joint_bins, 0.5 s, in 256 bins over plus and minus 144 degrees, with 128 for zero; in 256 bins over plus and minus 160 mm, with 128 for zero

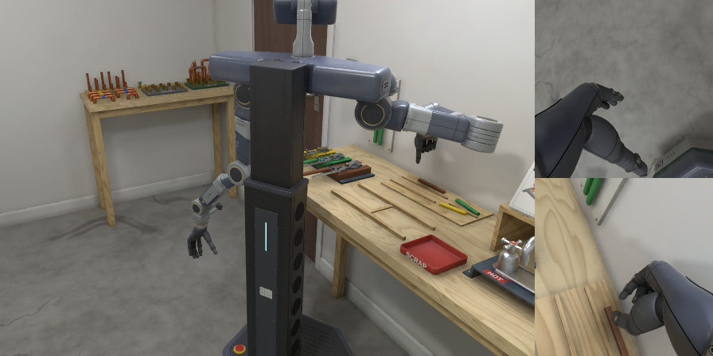R joints 74 81 -99 109 59 -53 34, 480 -271 959, -1 0 -100, 98 17 -1, 10, tips 15 29 125, 15 64 125, 6 44 74, -10 40 66, -22 39 59. L joints 90 12 -5 32 2 -35 -7, 107 468 496, -9 -47 -88, -15 -87 48, 96, tips 15 12 123, 21 -106 124, 4 -106 125, -13 -107 122, -28 -104 102. Torso joints 615. Base. Camera -1210 -629 1612, 78 47 -41, 52 -86 0

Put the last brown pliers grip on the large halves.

123 120 126 127 107 109 164 28 128 128 128 128 128 128 128 128 128 128 128 128 128 128 128 128 128 128 128 128 128 128 255 128 128 128 128 128 128 128 128 128 128 128 128 128 128 128 128 128 128 128
